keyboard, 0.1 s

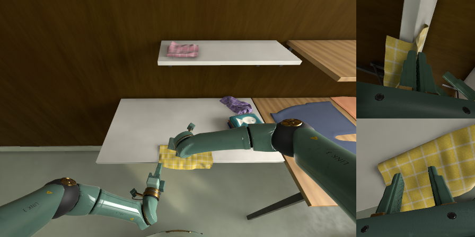R 3 599 354, -12 87 47, 97 20 -13, 37. L -89 669 288, 14 21 97, 1 -98 21, 2. Base. Head 0 48. Camera 1444, 0 74 67, 100 0 0

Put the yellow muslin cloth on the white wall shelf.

R> a10 f4 w4 k1 q1 l1 L> x2
